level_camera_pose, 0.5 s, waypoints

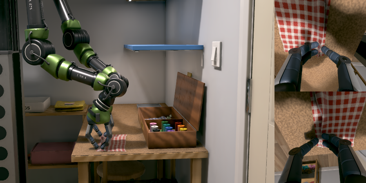R -150 392 1303, 1 100 0, 100 -1 3, 8, tips 0 -13 145, 12 12 147, -12 13 146. L -156 392 1487, 0 100 -1, -100 0 -3, 7, tips 0 11 146, 12 -13 147, -12 -13 146. Base. Camera 410, 0 14 99, 100 1 0
R463598576501600500600499503008t500500500i500500500m500500500 L461598622500600499400500497007t500500500i500500500m500500500 B500500500

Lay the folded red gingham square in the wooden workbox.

R462599576501600500600499503000t500509500i500491500m500492500 L460599622500600500400500496000t500491500i500509500m500507501
